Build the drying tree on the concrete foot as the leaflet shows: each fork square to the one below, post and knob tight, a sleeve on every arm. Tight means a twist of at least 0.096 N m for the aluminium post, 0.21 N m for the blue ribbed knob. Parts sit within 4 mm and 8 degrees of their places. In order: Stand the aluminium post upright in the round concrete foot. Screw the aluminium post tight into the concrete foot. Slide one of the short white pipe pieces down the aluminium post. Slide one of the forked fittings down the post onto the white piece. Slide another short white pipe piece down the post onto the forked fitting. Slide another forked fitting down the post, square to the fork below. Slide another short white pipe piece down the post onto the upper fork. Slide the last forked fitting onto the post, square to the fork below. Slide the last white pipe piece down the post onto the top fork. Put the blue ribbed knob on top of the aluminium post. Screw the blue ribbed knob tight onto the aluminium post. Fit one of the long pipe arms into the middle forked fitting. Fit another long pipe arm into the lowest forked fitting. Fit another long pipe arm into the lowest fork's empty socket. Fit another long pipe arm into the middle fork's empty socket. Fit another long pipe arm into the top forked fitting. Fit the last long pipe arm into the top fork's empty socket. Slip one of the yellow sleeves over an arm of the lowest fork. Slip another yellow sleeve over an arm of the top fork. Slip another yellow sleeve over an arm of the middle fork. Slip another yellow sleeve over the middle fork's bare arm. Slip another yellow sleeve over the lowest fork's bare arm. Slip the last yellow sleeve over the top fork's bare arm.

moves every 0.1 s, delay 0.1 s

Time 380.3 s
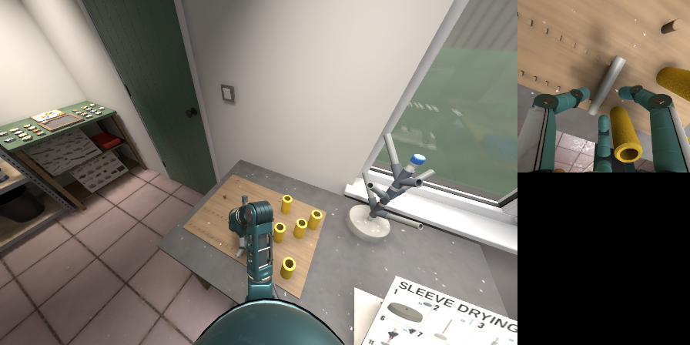C543 R486665328501600502586500449052t500467653i530517653m470517652e502649267 E508543

R500507491497496501500
hold
R500500500
hold
hold
R500505500
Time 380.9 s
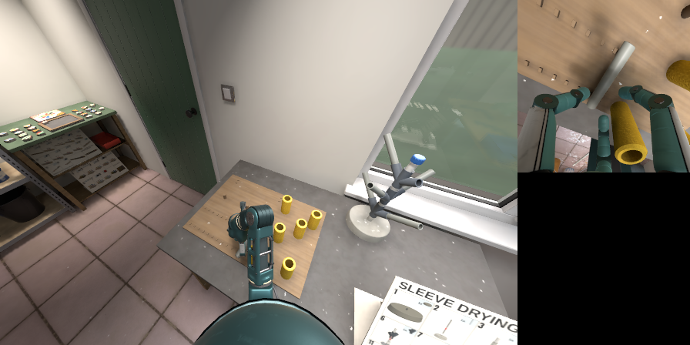C543 R486667326500600500588500452052t500467653i530517653m470517652e502650265 E508543

R500510500
R500516500
R500520500500501500500
R500517500
R500512500
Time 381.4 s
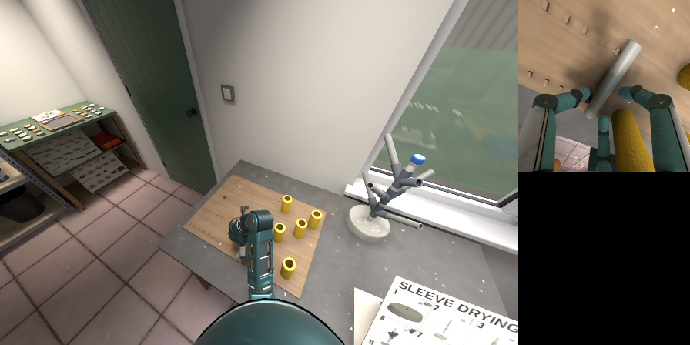C543 R486675325500600499587500451052t500467653i530517653m470517652e502651260 E508543

R500506500
hold
hold
R500500500t500510500i493496500m507496500
Rt500507502
Rt500508502i493496500m507496500
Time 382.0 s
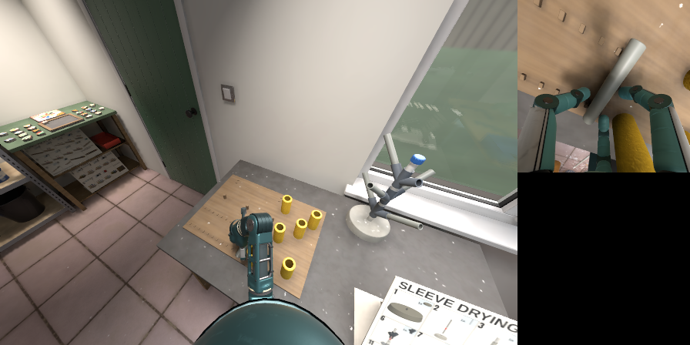C543 R486677326500600500587500451044t500472653i527516653m473516653e502651259 E508543

Rt500510500
Rt500511498m505497500
Rt500514496m507496499
Rt500516495m509495498
Rt500517493m511494496
